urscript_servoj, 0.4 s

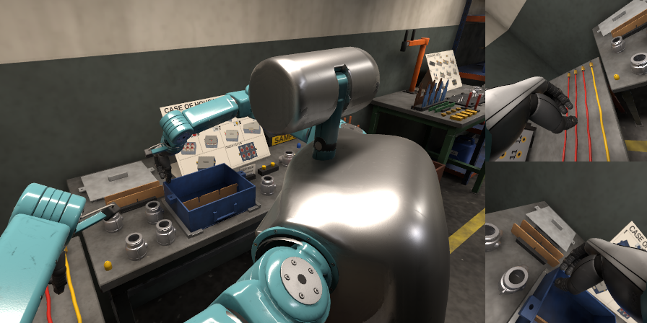R joints 112 27 -100 96 63 -91 99, 587 -146 980, -1 0 -100, 87 -50 -1, 18, tips 15 30 125, 21 63 125, 4 63 125. L joints 130 74 -105 129 74 -74 57, 472 299 1034, 1 0 -100, -100 0 -1, 15, tips 15 -31 124, 21 -62 125, 4 -62 125. Torso joints 248. Base. Camera 15 480 1463, 39 -80 -47, -90 -44 0
servoj([1.9485, 0.4721, -1.7386, 1.6801, 1.1083, -1.5823, 1.7326]) # right
rq_move(208) # right
set_thumb([0.015, 0.030, 0.125]) # right
set_index([0.021, 0.063, 0.125]) # right
set_middle([0.004, 0.063, 0.125]) # right
servoj([2.2674, 1.2915, -1.8362, 2.2464, 1.2888, -1.2916, 0.9950]) # left
rq_move(214) # left
set_thumb([0.015, -0.031, 0.124]) # left
set_index([0.021, -0.062, 0.125]) # left
set_middle([0.004, -0.062, 0.125]) # left
set_torso([0.248])
set_base([0.000, 0.000, 0.0000])

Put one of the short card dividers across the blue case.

servoj([1.8793, 0.2799, -1.7283, 1.1501, 1.0922, -1.4091, 1.4497]) # right
rq_move(207) # right
set_thumb([0.015, 0.031, 0.125]) # right
set_index([0.021, 0.063, 0.126]) # right
servoj([2.2675, 1.2923, -1.8361, 2.2457, 1.2902, -1.2911, 0.9939]) # left
rq_move(213) # left
set_index([0.021, -0.061, 0.125]) # left
set_middle([0.004, -0.061, 0.125]) # left
set_base([0.000, 0.000, -0.0001])
